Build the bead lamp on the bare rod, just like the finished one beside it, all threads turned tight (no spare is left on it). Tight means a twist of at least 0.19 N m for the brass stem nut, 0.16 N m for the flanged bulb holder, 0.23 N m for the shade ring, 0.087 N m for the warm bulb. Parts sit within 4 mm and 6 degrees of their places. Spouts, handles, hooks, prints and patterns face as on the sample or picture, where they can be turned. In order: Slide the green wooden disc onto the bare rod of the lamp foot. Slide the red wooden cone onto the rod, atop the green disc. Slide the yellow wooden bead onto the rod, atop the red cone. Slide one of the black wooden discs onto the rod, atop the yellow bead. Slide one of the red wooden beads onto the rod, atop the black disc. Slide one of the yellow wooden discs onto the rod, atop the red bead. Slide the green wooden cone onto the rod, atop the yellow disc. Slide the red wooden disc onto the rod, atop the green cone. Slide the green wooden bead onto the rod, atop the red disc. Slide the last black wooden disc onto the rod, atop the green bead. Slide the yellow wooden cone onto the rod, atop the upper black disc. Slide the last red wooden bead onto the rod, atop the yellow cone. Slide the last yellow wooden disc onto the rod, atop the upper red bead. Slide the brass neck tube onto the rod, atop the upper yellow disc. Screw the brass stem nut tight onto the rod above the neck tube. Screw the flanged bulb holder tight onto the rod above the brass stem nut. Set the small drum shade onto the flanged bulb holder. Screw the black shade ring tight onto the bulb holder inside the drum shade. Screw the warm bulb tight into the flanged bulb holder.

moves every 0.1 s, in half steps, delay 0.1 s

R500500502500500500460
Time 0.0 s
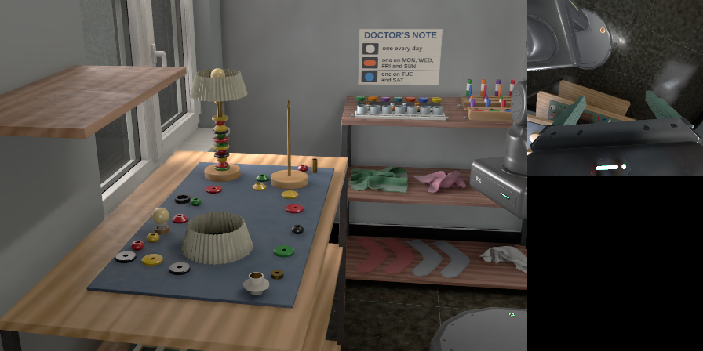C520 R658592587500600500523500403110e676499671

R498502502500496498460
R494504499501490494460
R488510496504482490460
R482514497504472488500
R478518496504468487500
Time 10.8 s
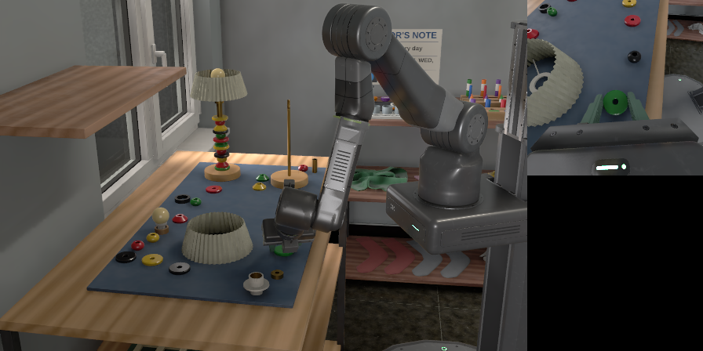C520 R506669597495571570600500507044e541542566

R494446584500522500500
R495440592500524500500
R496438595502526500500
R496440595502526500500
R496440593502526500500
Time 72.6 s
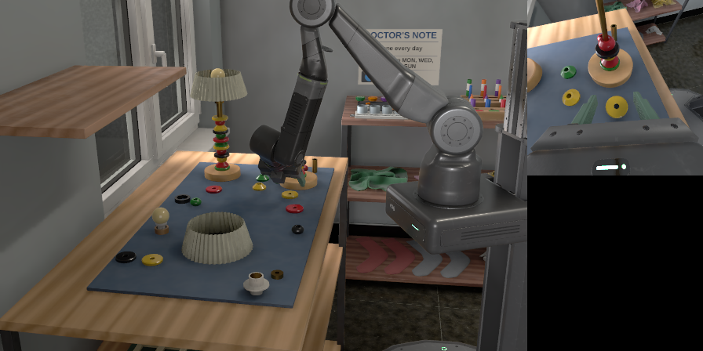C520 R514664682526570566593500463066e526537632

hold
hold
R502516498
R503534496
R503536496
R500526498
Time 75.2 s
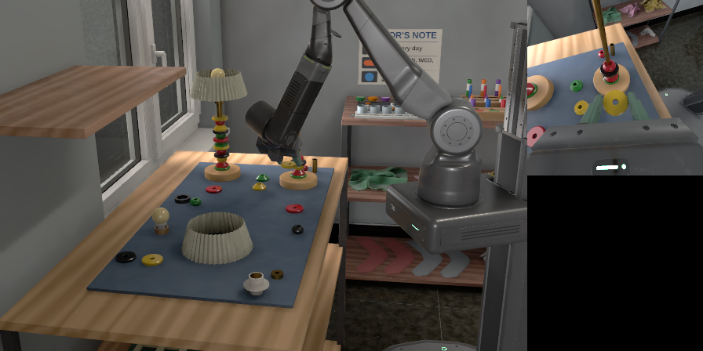C520 R514645685531571563590500456046e540523631

R503402521502508498500
R504404523500508498500
R507406528500510500500
R509408532502510500500
R511420532502508500500
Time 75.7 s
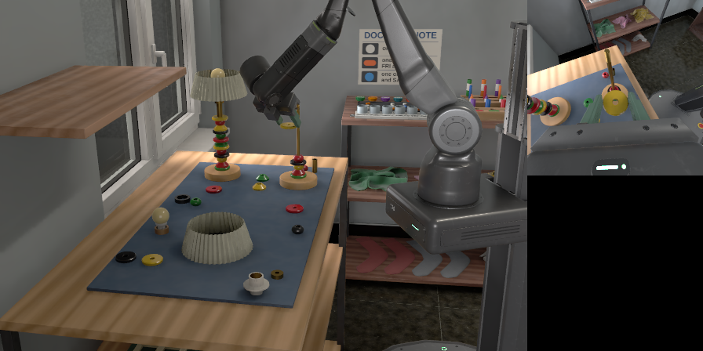C520 R515618691536571560586500448046e556513632

R509436530500506500500
R508454522
R506472513502502498500
R503488507
hold
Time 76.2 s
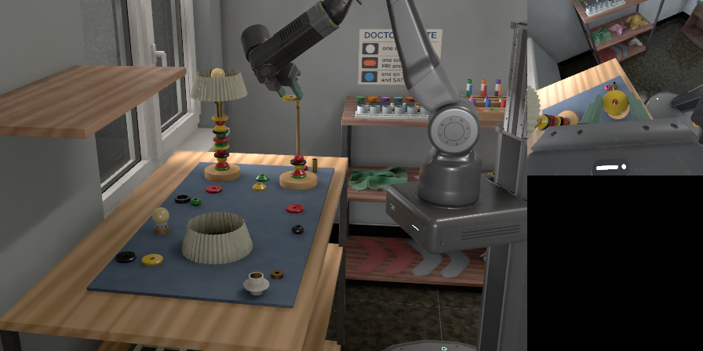C520 R516605698539571559583500445046e561511633

hold
hold
hold
R515500517
R527500533
R529504535
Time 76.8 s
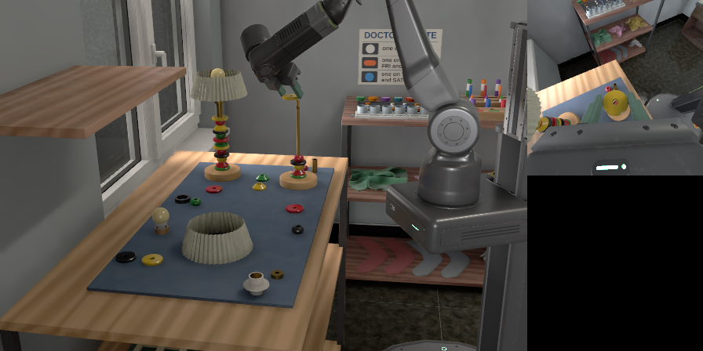C520 R518606701539570559583500445046e562510635

R522506526
R512510512
R506512503
R502514498
R500518498
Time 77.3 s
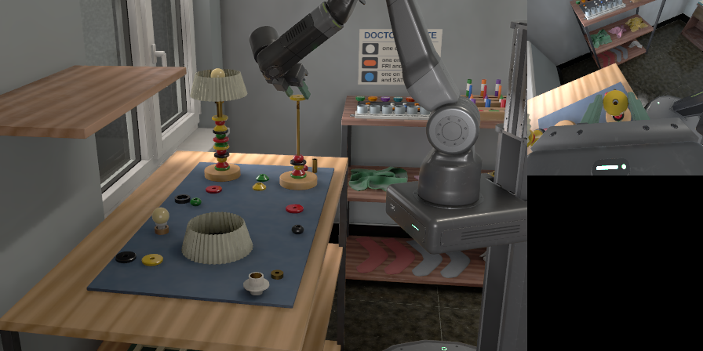C520 R522608706539570559583500445046e562511637

R500536498
R500558498
R502578498
R502590498
R502596498
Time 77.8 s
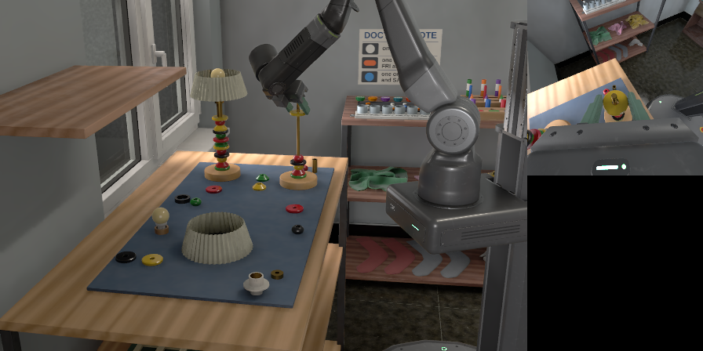C520 R522624706540570559583500445046e551517641

R502594498
R502584498
R502570498
R502546498
R502524498500500502513
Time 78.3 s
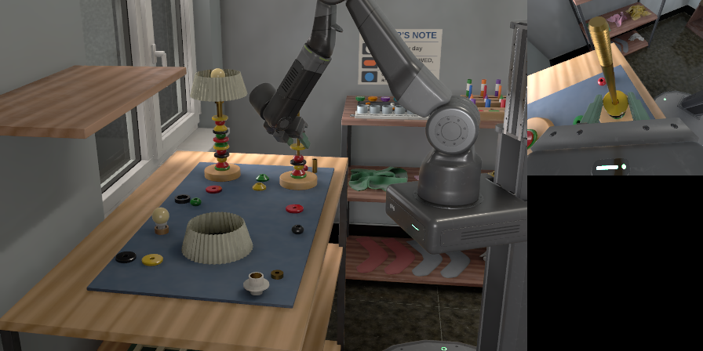C520 R522648706539570559583500445046e538528646

R502510498
R502502498
hold
hold
hold
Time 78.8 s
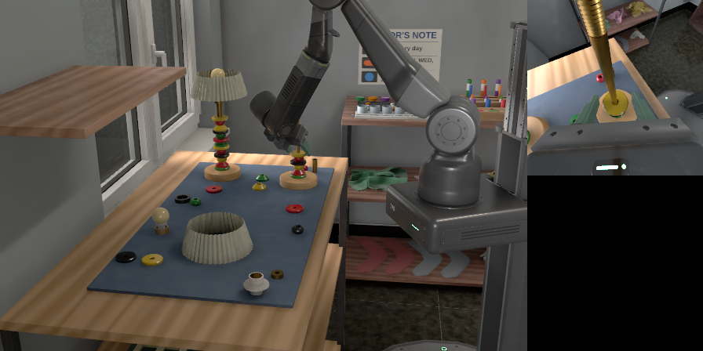C520 R522649705539571559583500445059e537529647

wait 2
R492492485
R481488470
R472490463500506500500
R463498469500514500500
R445518489500518500500
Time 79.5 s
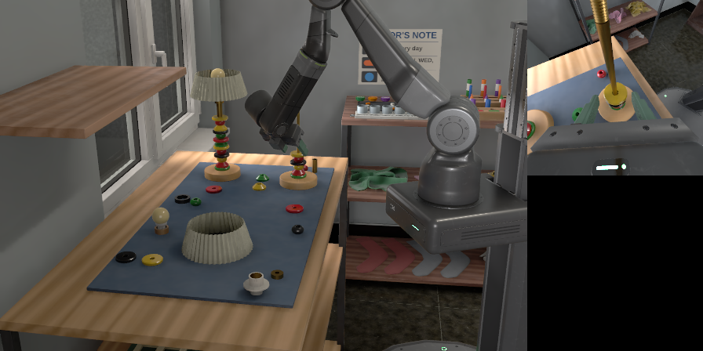C520 R517648700541571558582500442059e535530642

R433536511500520500500
R437546538500514500500
R449548560
R461544564
R468538555
